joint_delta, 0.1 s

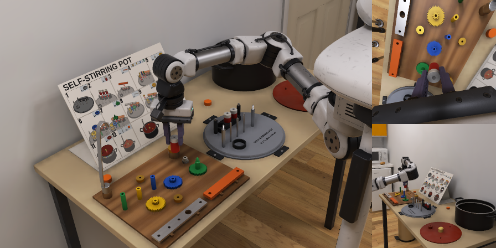R joints 20 106 -79 107 108 -95 139, 617 270 146, 0 1 -100, 77 64 0, 25. Torso joints 540. Base. Camera -193 831 835, 67 -50 -54, -63 -78 -6

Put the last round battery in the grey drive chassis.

R585490513526498492443491 B500500500
